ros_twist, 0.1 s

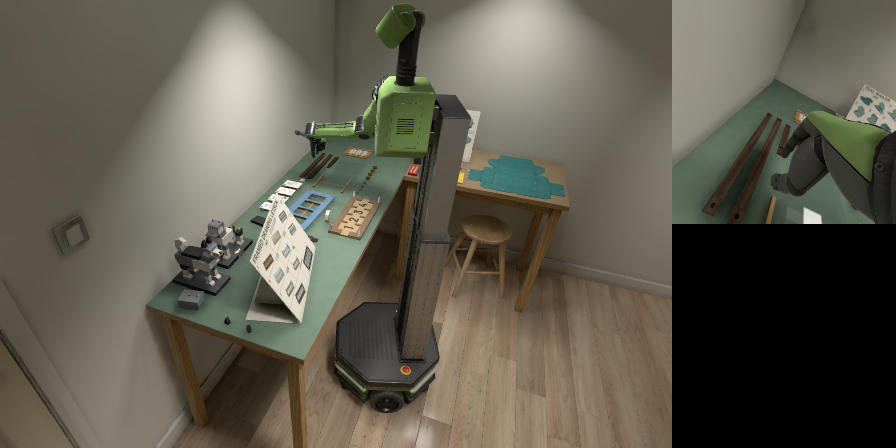R 390 -651 137, 9 -14 -99, -37 -92 10, 16, tips 15 25 124, 15 68 125, 6 43 74, -10 40 66. Base. Camera 244 1361 1072, 1 -82 -57, -100 -3 2

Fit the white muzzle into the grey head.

twist: {linear: {x: 0.147, y: 0.142, z: -0.076}, angular: {x: 0.41, y: 0.01, z: 0.23}}
gripper: {position: 0.016}
thumb: {thumb_x: 0.000, thumb_y: 0.000, thumb_z: 0.000}
index: {index_x: 0.000, index_y: 0.000, index_z: 0.000}
middle: {middle_x: 0.000, middle_y: 0.000, middle_z: 0.000}
ring: {ring_x: 0.000, ring_y: 0.000, ring_z: 0.000}
cmd_vel: {linear: {x: 0.000, y: 0.000}, angular: {z: 0.00}}
